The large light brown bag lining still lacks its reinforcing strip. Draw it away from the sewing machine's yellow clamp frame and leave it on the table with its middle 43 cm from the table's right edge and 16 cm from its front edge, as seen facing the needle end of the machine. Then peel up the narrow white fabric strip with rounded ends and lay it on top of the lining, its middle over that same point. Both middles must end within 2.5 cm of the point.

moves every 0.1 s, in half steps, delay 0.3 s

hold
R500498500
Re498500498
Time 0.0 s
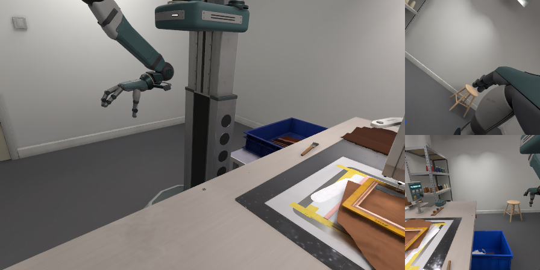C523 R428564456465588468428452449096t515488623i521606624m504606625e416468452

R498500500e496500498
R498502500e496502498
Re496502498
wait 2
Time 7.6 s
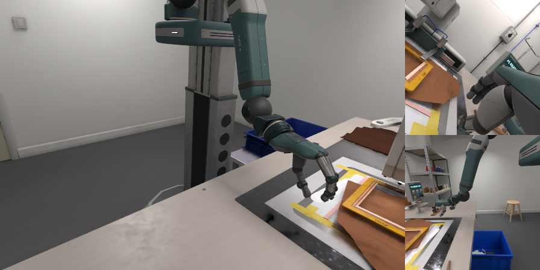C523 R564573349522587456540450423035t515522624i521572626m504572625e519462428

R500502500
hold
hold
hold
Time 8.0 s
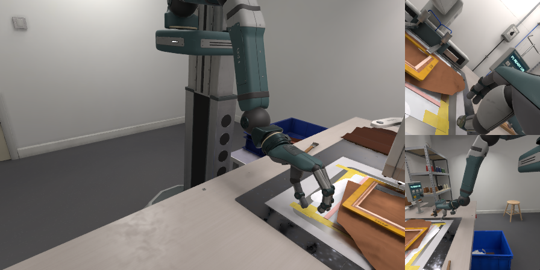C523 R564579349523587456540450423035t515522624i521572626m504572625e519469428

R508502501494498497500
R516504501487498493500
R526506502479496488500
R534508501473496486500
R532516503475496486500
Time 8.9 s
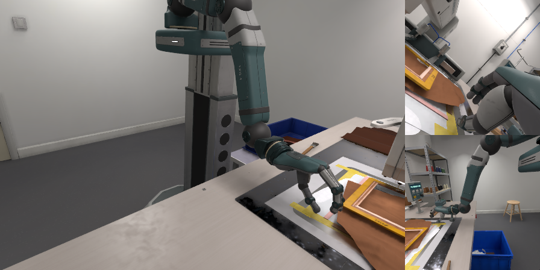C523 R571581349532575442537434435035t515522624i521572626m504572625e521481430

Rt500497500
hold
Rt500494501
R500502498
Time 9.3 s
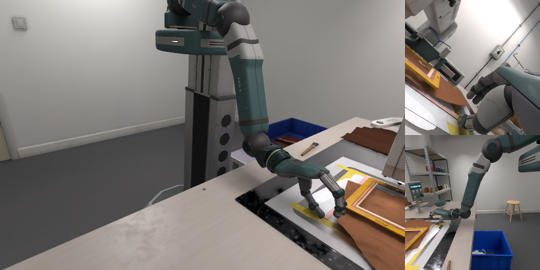C523 R573584349535571438535429439032t515525624i521572626m504572625e521488432

R503498494t500493502
R505494486t501493501
R508494481t501493501
R510496479
R512498477
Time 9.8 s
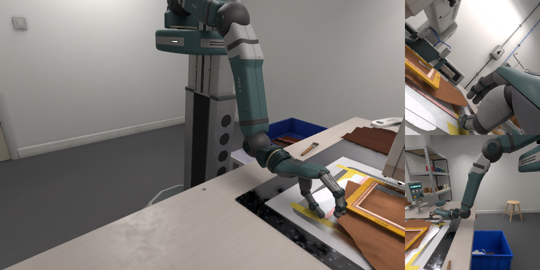C523 R573583349535571439535429439033t515524624i521572626m504572625e521488432

R514500477t500498500
R512500477
R512500481t499499500
R510502483t500503500
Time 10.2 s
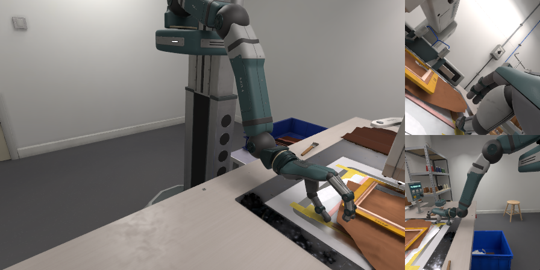C523 R576582344535571439535429438038t516519625i521572626m504572625e521490432

Rt500507500
R503508488t500510500
Rt501512500
R503508490t501514499
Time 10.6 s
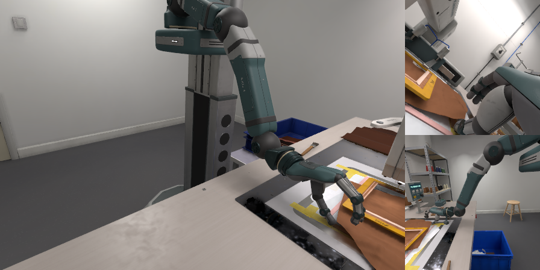C523 R577581342535572439536430438044t515512625i521572626m504572625e521491432

R500506496t501515499
R496506502t501516498
R493502507t501515498
R491498509t501514498
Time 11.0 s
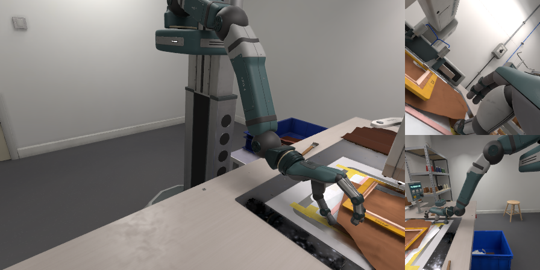C523 R577581342534572440536431437043t515514625i521572626m504572625e521490432

hold
R498498502t500497501
R503500494t499492501
R507500487t499492501
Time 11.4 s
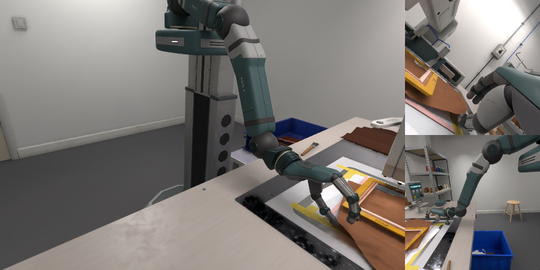C523 R576582344535571439535430438029t516528624i521572626m504572625e521489432

R510500483
R509498485t500498500
hold
R502498496t500499500
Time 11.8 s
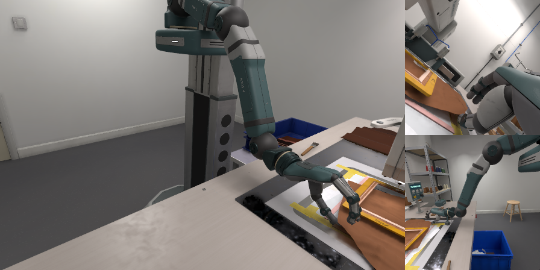C523 R577582342535571439535429438033t515524624i521572626m504572625e521491432

R500500500
hold
Rt500505500i500495500m500495500
hold
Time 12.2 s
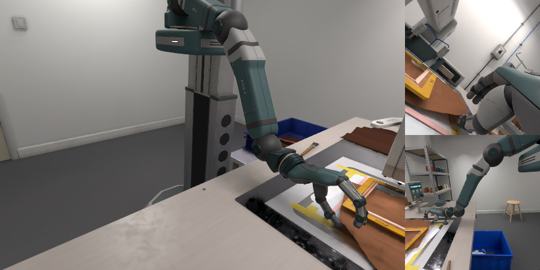C523 R578582340535571439535429438034t515522624i521572626m504572625e521493433

Ri500494500m500495500
Rt500504500i500494500m500495500
Rt500504500i500494500m500495500
Rt500504500i500494500m500495500
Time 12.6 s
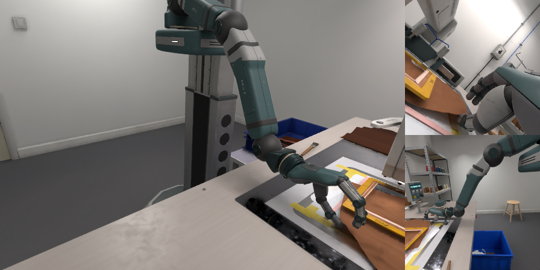C523 R578582340535571439535429438028t515525624i521568626m504568625e521493433

Rt500504500i500494500m500495500
Rt500504500i500494500m500495500
Rt500504500i500494500m500495500
Rt500504500i500494500m500495500
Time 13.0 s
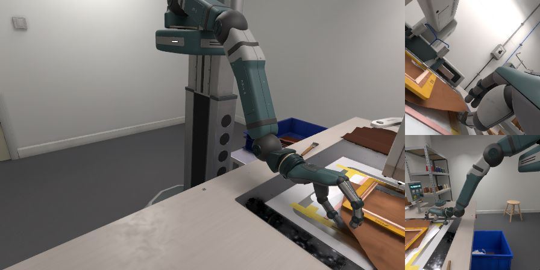C523 R578582340535571439535429438017t515530624i521561626m504563625e521493433

Rt500504500i500493499m500495500
Rt500504500i500493499m500494500
Rt500505500i500494499m500494500
R497492506t500505500m500494500
